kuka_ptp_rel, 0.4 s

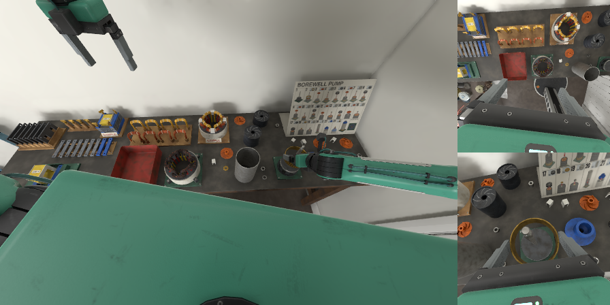R joints 76 59 -116 126 17 -53 -97, 506 -235 142, 59 16 -79, 26 -97 0, 102. L joints -16 121 30 114 122 -88 36, 460 385 525, 0 0 -100, 0 -100 0, 110. Torso joints 755. Base. Camera 121 12 749, 49 9 -86, 18 -98 0

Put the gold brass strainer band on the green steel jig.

R: PTP_REL {A1 -2.57, A2 -2.00, A3 -1.39, A4 -3.32, A5 -4.22, A6 1.57, A7 3.15}
R: GRIP(96.0)
L: PTP_REL {A1 0.07, A2 0.04, A3 0.06, A4 -0.11, A5 0.11, A6 -0.14, A7 -0.06}
SET_torso({t1 -1.3})
